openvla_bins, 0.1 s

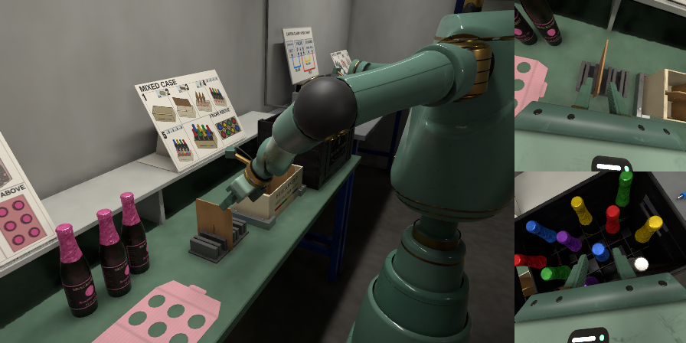R 290 -260 1418, -43 54 73, 72 -29 64, 46. L -77 82 907, -57 56 60, 49 -35 80, 28. Base. Camera 610, 1 -91 -41

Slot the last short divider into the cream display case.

128 128 128 128 128 128 106 123 136 135 130 128 128 66 128 128 128
